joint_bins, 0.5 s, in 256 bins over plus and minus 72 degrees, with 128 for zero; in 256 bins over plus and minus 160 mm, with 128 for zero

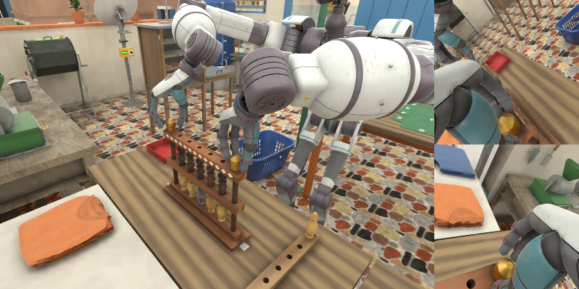R joints 140 41 -113 103 70 -90 111, 788 -229 285, 0 2 -100, 64 -77 -2, 41, tips 21 27 153, 34 88 155, 9 89 154. L joints 122 29 -92 66 130 -83 -77, 819 73 288, 1 -1 -100, 38 92 0, 41, tips 21 -27 153, 33 -88 154, 9 -89 155. Torso joints 436. Base. Camera 1247 396 623, -65 -59 -49, -67 74 0

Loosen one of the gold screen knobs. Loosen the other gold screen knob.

129 112 122 105 159 104 180 55 128 135 128 128 120 128 128 121 128 128 108 126 102 123 85 66 54 128 120 128 128 134 128 128 136 128 127 128 128 128
